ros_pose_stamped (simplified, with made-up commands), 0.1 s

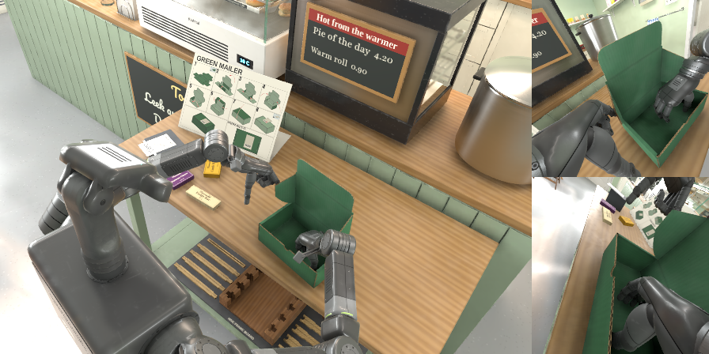R 534 -38 817, 1 0 -100, 34 94 1, 58, tips 15 8 125, 21 81 125, 4 82 125, -13 84 122, -27 86 109. L 533 152 951, -1 -32 -95, -94 33 -10, 71, tips 15 12 123, 14 -104 124, 6 -44 74, -10 -40 66, -21 -39 60. Base. Camera -113 -475 1896, 52 50 -70, 73 -69 5
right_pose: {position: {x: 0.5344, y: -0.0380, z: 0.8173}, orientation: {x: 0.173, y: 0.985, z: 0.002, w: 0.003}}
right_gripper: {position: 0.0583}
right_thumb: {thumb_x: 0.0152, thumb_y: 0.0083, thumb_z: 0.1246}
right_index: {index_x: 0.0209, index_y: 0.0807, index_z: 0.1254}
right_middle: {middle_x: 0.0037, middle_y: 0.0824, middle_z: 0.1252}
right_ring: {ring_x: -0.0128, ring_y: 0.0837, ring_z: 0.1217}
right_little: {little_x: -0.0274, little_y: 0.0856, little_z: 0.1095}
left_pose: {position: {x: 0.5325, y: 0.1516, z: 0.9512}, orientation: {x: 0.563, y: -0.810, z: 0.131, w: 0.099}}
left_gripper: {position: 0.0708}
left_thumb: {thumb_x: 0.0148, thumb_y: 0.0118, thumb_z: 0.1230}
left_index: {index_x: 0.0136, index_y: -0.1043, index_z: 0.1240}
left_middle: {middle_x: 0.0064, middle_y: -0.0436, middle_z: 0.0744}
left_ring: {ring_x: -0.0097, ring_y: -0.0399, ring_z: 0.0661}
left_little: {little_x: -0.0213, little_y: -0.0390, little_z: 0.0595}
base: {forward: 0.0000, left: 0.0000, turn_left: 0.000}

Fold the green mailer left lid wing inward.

right_pose: {position: {x: 0.5320, y: -0.0399, z: 0.8046}, orientation: {x: 0.173, y: 0.985, z: 0.001, w: -0.001}}
right_gripper: {position: 0.0434}
right_thumb: {thumb_x: 0.0152, thumb_y: 0.0175, thumb_z: 0.1246}
right_index: {index_x: 0.0209, index_y: 0.0780, index_z: 0.1255}
right_middle: {middle_x: 0.0036, middle_y: 0.0802, middle_z: 0.1253}
right_ring: {ring_x: -0.0128, ring_y: 0.0835, ring_z: 0.1217}
right_little: {little_x: -0.0275, little_y: 0.0857, little_z: 0.1091}
left_pose: {position: {x: 0.5302, y: 0.1262, z: 0.9464}, orientation: {x: 0.581, y: -0.806, z: 0.112, w: 0.028}}
left_gripper: {position: 0.0694}
left_thumb: {thumb_x: 0.0149, thumb_y: 0.0117, thumb_z: 0.1234}
left_index: {index_x: 0.0160, index_y: -0.1050, index_z: 0.1238}
left_middle: {middle_x: 0.0064, middle_y: -0.0431, middle_z: 0.0744}
left_ring: {ring_x: -0.0097, ring_y: -0.0399, ring_z: 0.0663}
left_little: {little_x: -0.0209, little_y: -0.0391, little_z: 0.0594}
base: {forward: 0.0001, left: 0.0002, turn_left: 0.000}
